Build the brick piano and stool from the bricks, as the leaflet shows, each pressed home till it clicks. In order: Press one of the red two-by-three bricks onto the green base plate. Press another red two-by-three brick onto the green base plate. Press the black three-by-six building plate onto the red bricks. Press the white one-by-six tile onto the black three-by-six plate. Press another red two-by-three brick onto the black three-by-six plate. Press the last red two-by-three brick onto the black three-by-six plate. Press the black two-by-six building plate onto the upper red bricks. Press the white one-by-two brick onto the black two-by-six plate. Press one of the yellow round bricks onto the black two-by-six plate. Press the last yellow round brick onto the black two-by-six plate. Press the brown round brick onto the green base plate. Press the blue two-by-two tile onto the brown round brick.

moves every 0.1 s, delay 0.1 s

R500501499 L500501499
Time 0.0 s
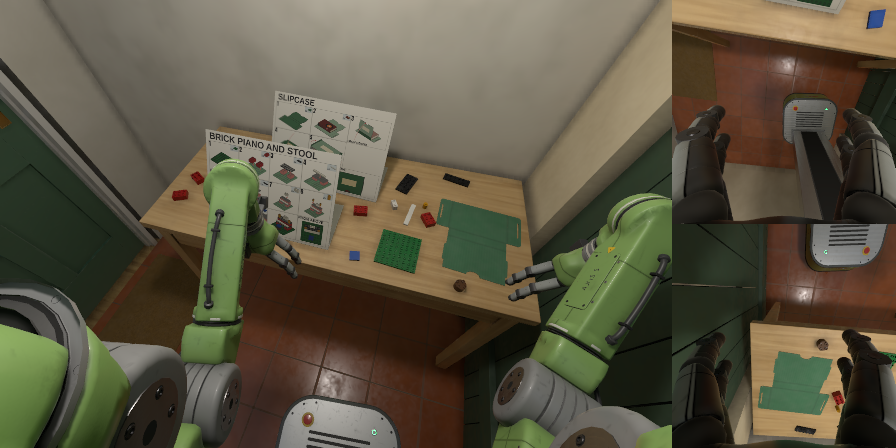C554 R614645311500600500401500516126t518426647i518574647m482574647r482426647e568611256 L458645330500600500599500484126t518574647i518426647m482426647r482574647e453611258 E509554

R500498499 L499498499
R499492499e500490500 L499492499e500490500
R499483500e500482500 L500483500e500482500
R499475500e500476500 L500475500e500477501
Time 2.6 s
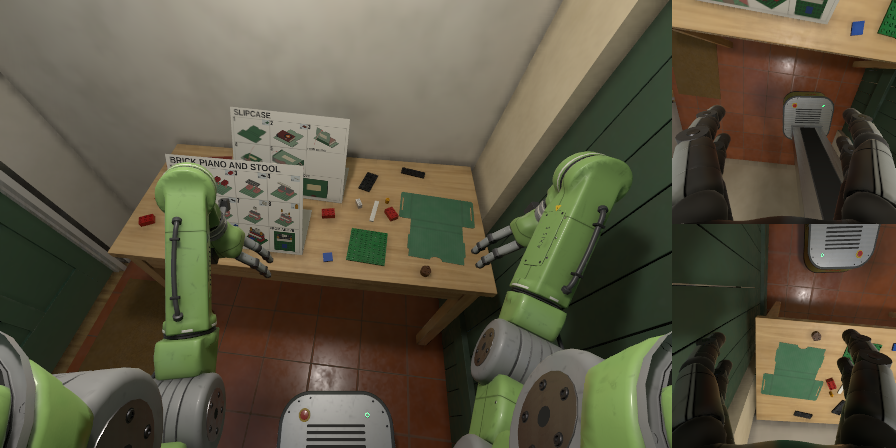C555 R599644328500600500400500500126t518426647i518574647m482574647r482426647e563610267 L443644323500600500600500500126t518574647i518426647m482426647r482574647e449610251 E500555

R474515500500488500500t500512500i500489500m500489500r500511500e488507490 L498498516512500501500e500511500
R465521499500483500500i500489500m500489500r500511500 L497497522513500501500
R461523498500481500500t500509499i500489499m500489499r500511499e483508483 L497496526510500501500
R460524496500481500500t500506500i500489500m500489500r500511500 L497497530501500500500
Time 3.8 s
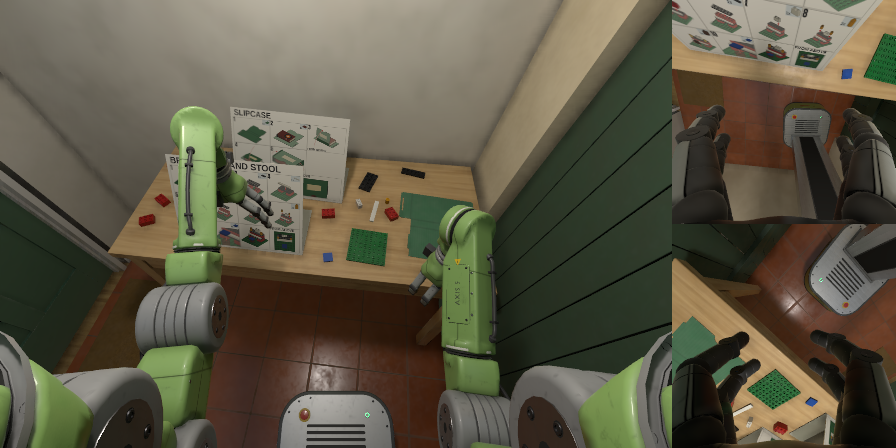C555 R557671321500600500426500432065t518455647i518536647m482536647r482464647e550623247 L441640353500600500600500500126t518574647i518426647m482426647r482574647e447602280 E500555

R476520485501486500500t500510500i500496500m500496500r500504500
R486512491501492501500t500501500
R495505496t500507499i500487497m500487497r500513497
Rt500502500i500499500m500499500r500501500
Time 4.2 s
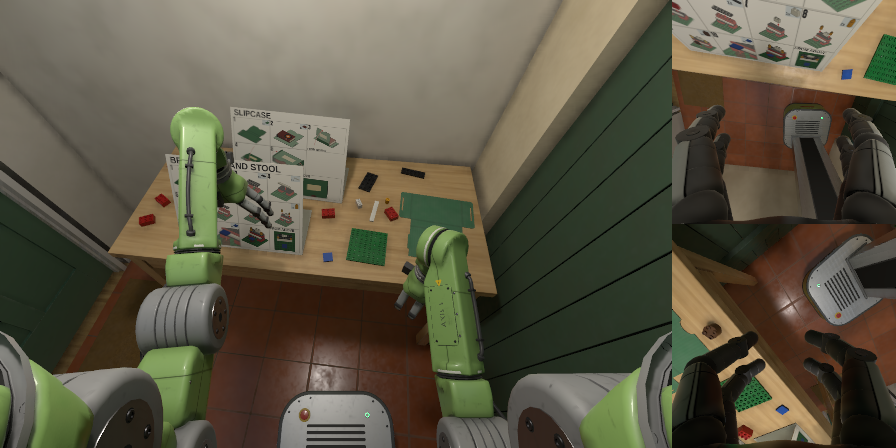C555 R549677316500600500438500421052t518463647i518531647m482531647r482469647e549626240 L441640353500600501600500500126t518574647i518426647m482426647r482574647e447602280 E500555

Rt500505500
Rt500503500
Rt500503500
L500501499
L500502498
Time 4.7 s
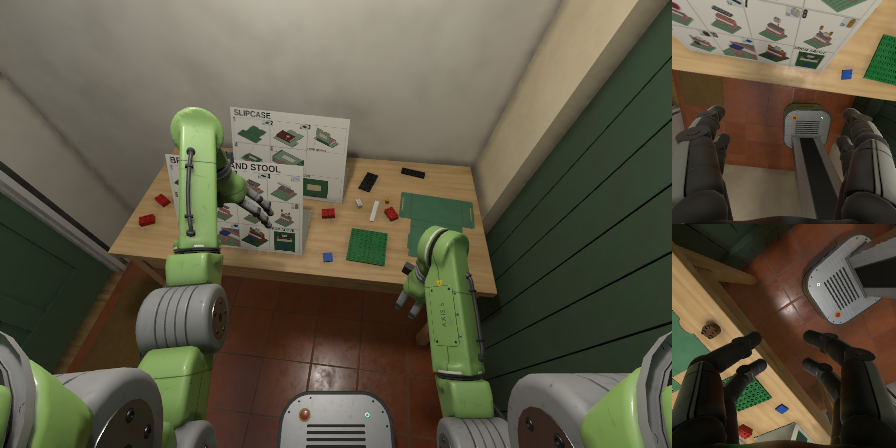C555 R549677316500600500438500421045t518469646i518530647m482530647r482470647e549626239 L441640353500600501600500500126t518574647i518426647m482426647r482574647e447602280 E500555

hold
R500501499
hold
hold
B502499501
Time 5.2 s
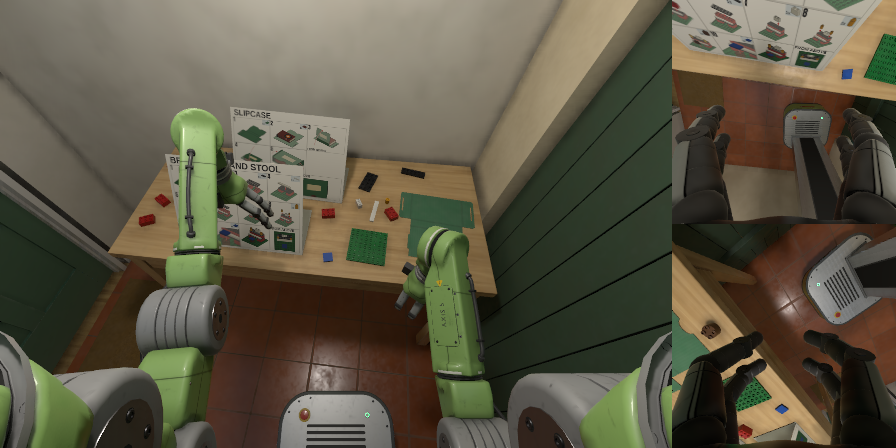C555 R549678316500600500438500421044t518470646i518530647m482530647r482470647e549626239 L441640352500600501600500500126t518574647i518426647m482426647r482574647e447602279 E500555

B508497502
B516493504
B525489507
R502503503499500500500 B534486510
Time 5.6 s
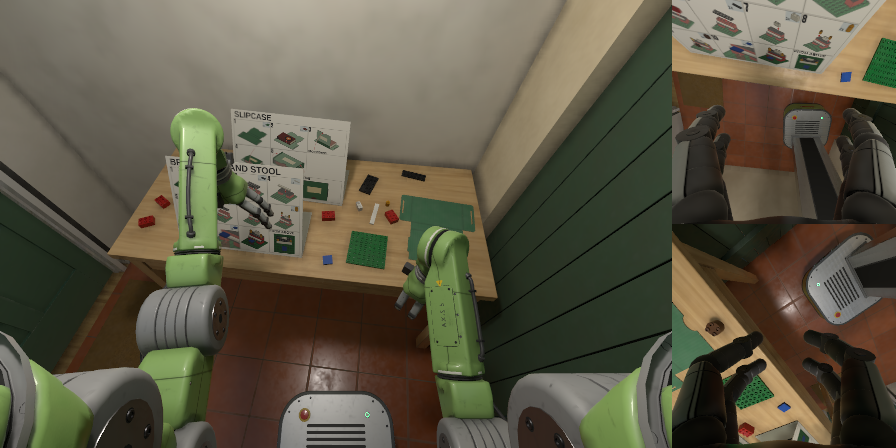C555 R549677316500600501438501421044t518470646i518530647m482530647r482470647e549626240 L441640353500600501600500500126t518574647i518426647m482426647r482574647e447602280 E500555

B542483511
B547481513
B552479514
B556477516
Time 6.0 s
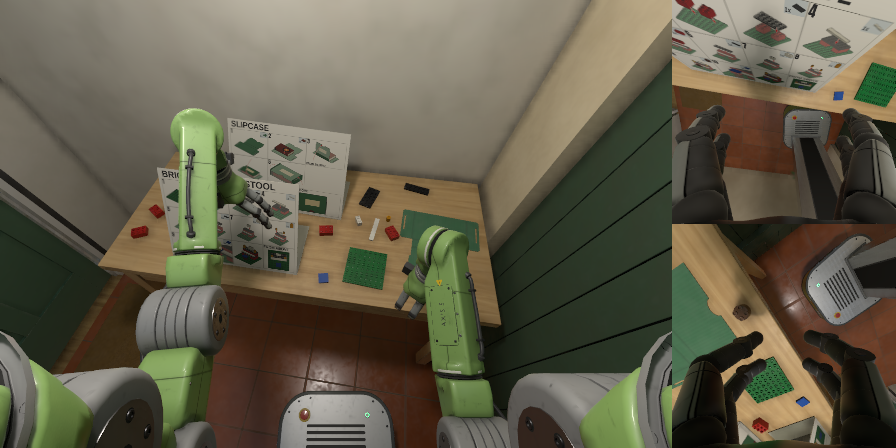C555 R549678316500600500438500421044t518470646i518530647m482530647r482470647e548626237 L441640353500600501600500500126t518574647i518426647m482426647r482574647e446602277 E500555

B558476516
B559476517
B559477516
B557477516
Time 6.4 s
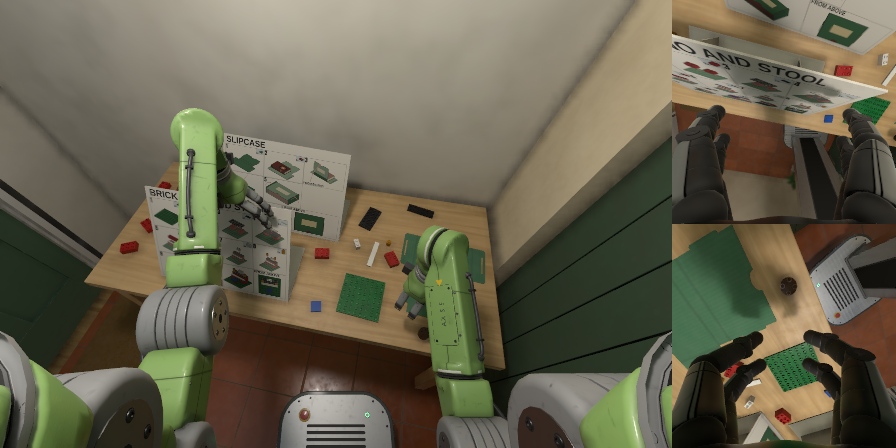C555 R549678316500600500438500421044t518470646i518530647m482530647r482470647e548626236 L440640352500600501600500500126t518574647i518426647m482426647r482574647e446602277 E500555

B553478515
B548480513
B542483511
B535485510
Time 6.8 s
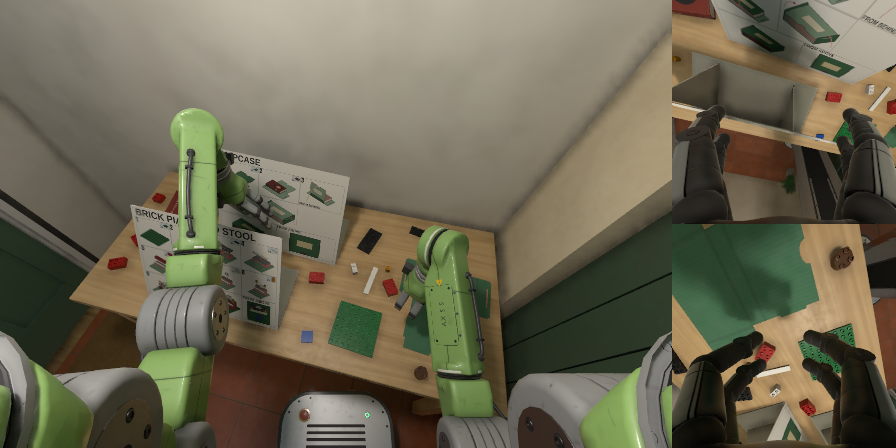C555 R549678315500600500438500421044t518470646i518530647m482530647r482470647e548626237 L440640352500600500600500500126t518574647i518426647m482426647r482574647e446602277 E500555

B527488508
B519492505
B510496503
hold
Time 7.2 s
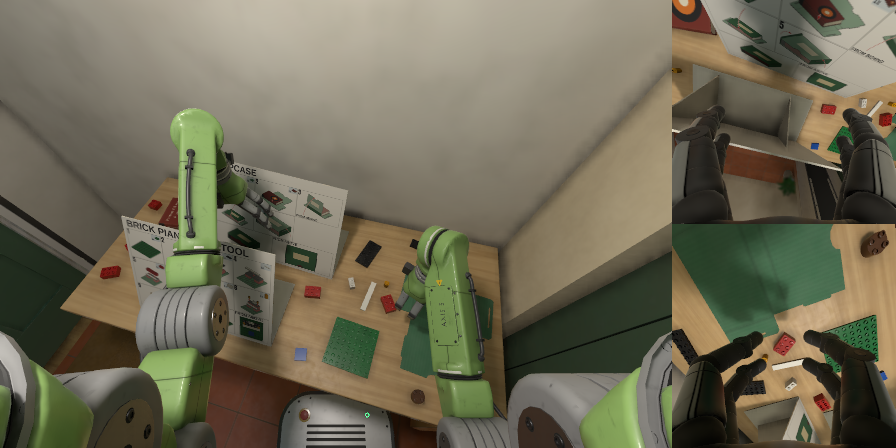C555 R549678315500600500438499421044t518470646i518530647m482530647r482470647e548626238 L440640352500600500600500500126t518574647i518426647m482426647r482574647e446602278 E500555

hold
hold
hold
hold
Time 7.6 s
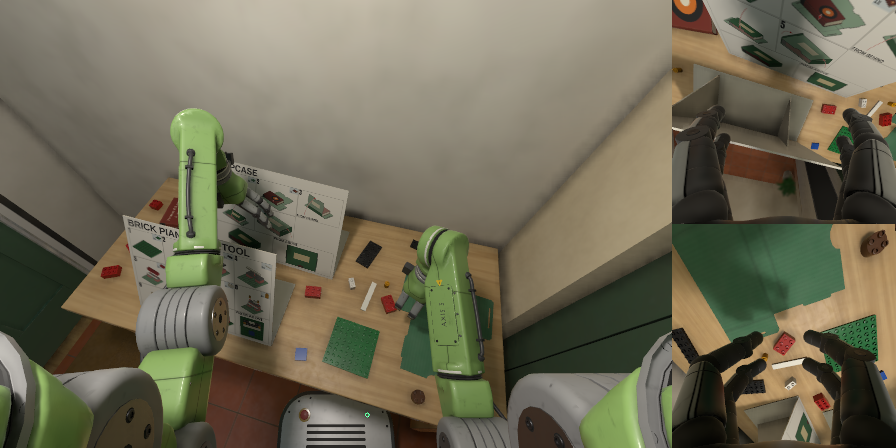C555 R549677316500600500438500421044t518470646i518530647m482530647r482470647e549626240 L441640353500600501600500500126t518574647i518426647m482426647r482574647e447602280 E500555

R485502504500496500500
R468503507500493500500
R455504510500490500500
R449504512500488500500
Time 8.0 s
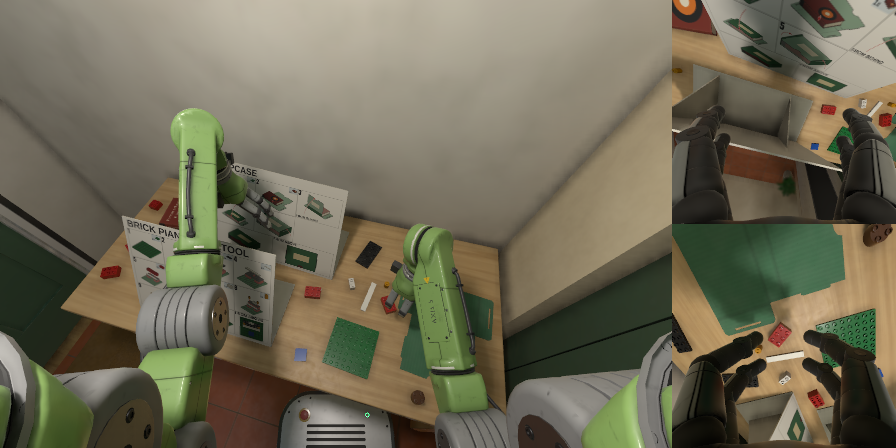C555 R541678318500600500444500417044t518470646i518530647m482530647r482470647e549626242 L440640352500600501600500500126t518574647i518426647m482426647r482574647e447602279 E500555

R445504513500487501500
R444504513500487501500
R444505513500487501500
R443504514501487501500
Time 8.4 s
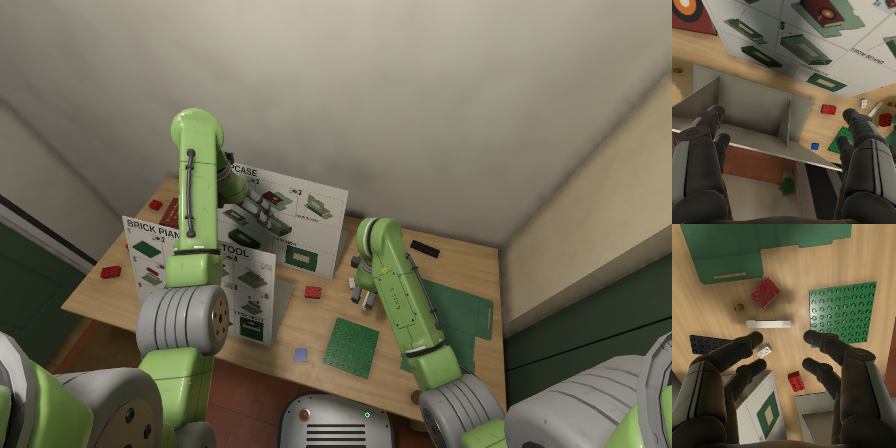C555 R518680323501600499460500408044t518470646i518530647m482530647r482470647e546627251 L441640352500600501600500500126t518574647i518426647m482426647r482574647e447602279 E500555

R443504514501487501500
R444505513500487501500
R448507513500487501500
R452510512501488502500
